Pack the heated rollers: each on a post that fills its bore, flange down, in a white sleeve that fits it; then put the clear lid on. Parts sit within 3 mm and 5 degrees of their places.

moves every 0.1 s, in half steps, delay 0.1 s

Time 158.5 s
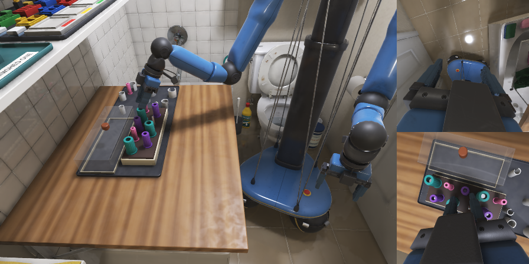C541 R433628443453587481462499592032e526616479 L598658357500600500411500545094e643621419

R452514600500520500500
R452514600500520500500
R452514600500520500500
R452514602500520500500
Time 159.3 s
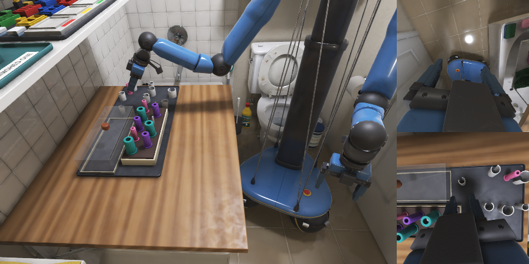C541 R414634485451587495490500599032e516612493 L598658357500600500411500545094e643621419

R454514602500522500500
R452512600502520500500
R452512600502520500500
R455514596500518500500
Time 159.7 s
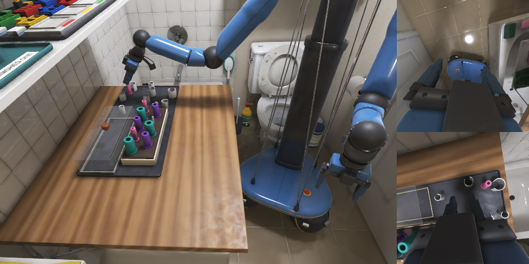C541 R402638511450587504507500600032e508607500 L598658357500600500411500545094e643621419

R464516579500516502500
R475516557502512502500
R488514528502506500500
R497510506
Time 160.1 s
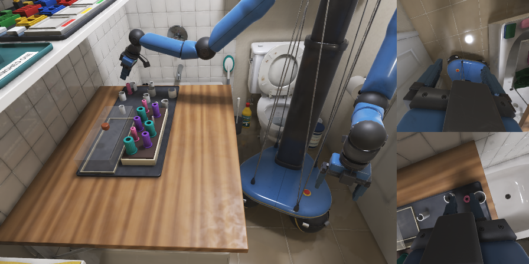C541 R394641528451586510519500598032e501599507 L598658357500600500411500545094e643621419

hold
R500500498
hold
hold
